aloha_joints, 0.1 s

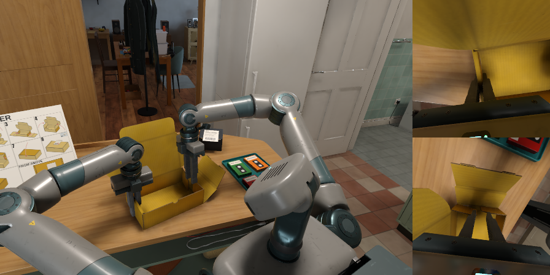R joints 121 20 -108 95 -55 85 -25, 552 -53 979, -11 -1 -99, -99 -5 11, 31. L joints 110 40 -97 112 -75 90 -106, 543 179 921, 2 0 -100, 5 -100 0, 9. Torso joints 543. Base. Camera -177 358 1631, 73 -47 -49, -52 -85 5
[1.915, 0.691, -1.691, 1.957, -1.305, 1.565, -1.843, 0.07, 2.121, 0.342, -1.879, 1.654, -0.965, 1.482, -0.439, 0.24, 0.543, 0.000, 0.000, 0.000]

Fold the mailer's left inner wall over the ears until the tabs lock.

[1.907, 0.689, -1.694, 1.953, -1.303, 1.562, -1.857, 0.05, 2.146, 0.339, -1.850, 1.619, -0.942, 1.528, -0.476, 0.25, 0.542, 0.000, 0.000, 0.000]
